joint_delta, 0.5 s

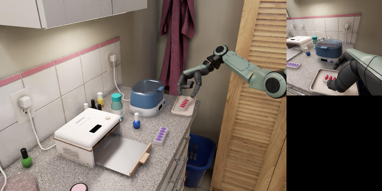R joints 44 31 69 48 -90 -27, 625 -286 77, 1 59 -81, 100 -2 0, 26, tips 20 25 149, 19 87 150, 8 52 83, -13 49 76. Torso joints 703. Camera 403 689 552, 38 -81 -44, -91 -42 -1

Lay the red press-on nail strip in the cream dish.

R540503554567406573499t500500500i500500500m499500506r500500503
